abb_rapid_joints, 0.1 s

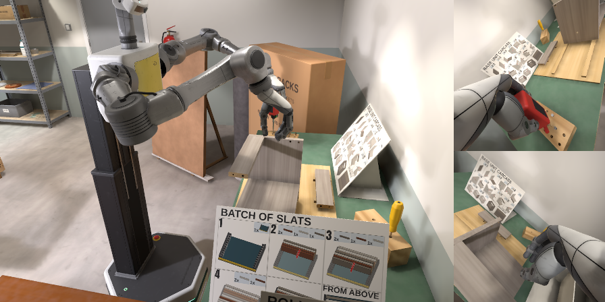R joints 65 69 -46 112 76 -83 46, 652 -288 1109, -18 0 -98, 97 18 -17, 20, tips 15 32 135, 25 69 136, 7 68 135, -11 69 132. L joints 48 91 -60 114 89 -38 2, 594 426 959, -1 0 -100, -83 56 1, 35, tips 14 -26 134, 25 -76 136, 6 -77 135, -11 -66 130. Torso joints 855. Base. Camera 732 -1196 1509, -21 87 -45, 97 22 -3
T_ROB_R: MoveAbsJ [64.7,69.1,-45.5,112.4,76.1,-83.2,46.0], vmax, fine, tool0;
T_ROB_R: g_MoveTo 20.3;
T_ROB_R: Set_thumb [15.5,32.1,134.8];
T_ROB_R: Set_index [24.8,68.8,135.8];
T_ROB_R: Set_middle [6.8,68.4,135.4];
T_ROB_R: Set_ring [-11.0,68.8,131.7];
T_ROB_L: MoveAbsJ [48.0,90.9,-60.5,114.0,88.6,-37.6,1.6], vmax, fine, tool0;
T_ROB_L: g_MoveTo 35.2;
T_ROB_L: Set_thumb [14.5,-25.5,133.7];
T_ROB_L: Set_index [25.0,-76.4,135.8];
T_ROB_L: Set_middle [6.4,-77.5,134.8];
T_ROB_L: Set_ring [-11.3,-66.0,130.0];
Set_torso [855.3];
Set_base [0.0,0.0,0.0];

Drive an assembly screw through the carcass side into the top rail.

T_ROB_R: g_MoveTo 20.5;
T_ROB_R: Set_thumb [15.3,32.2,134.8];
T_ROB_R: Set_index [24.7,69.5,135.9];
T_ROB_R: Set_middle [6.8,68.6,135.4];
T_ROB_L: MoveAbsJ [48.0,90.7,-60.5,113.8,88.5,-37.5,1.5], vmax, fine, tool0;
T_ROB_L: g_MoveTo 19.7;
T_ROB_L: Set_thumb [18.5,-75.7,109.7];
T_ROB_L: Set_index [21.8,-44.3,123.8];
T_ROB_L: Set_middle [5.8,-58.2,127.4];
T_ROB_L: Set_ring [-11.3,-67.2,130.1];
